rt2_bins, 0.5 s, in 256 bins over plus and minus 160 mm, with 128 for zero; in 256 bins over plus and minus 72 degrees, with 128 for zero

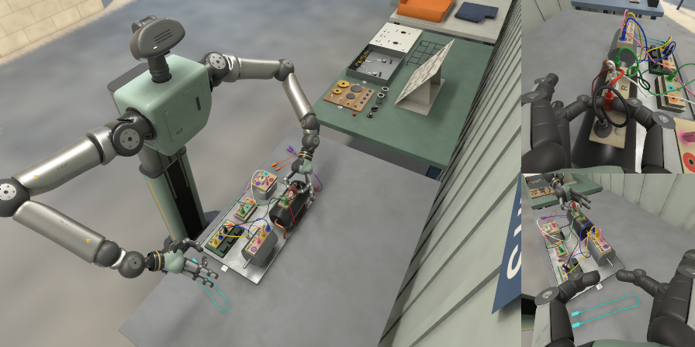R 432 -322 251, 44 75 -49, 87 -50 2, 21, tips 0 -20 129, 23 102 129, 0 18 130, -23 101 130. L 513 144 132, 16 -86 -49, -99 -17 -3, 6, tips 0 13 129, 23 -78 145, 0 -11 131, -23 -78 145. Base. Camera 905 -640 1247, -38 54 -75, 84 55 -4

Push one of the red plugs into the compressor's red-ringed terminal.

0 128 128 128 128 128 128 212 128 128 128 128 128 128 128 128 128 128 128 128 127 128 129 128 128 128 220 128 150 142 128 110 116 128 96 151 128 109 116 128 128 128
